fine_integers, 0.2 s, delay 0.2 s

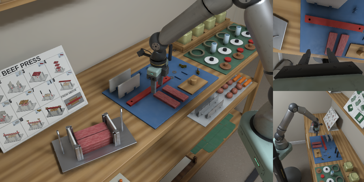R 444 -270 135, -1 -2 -100, -59 -81 2, 55. Base. Camera 624 676 892, -7 -77 -63, -99 10 -1
44354,-27004,13545,29705,-9642,-39,5460,0,0,0

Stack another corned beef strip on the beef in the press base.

38907,-31055,7916,28614,-12815,48,5460,-6,-2,5
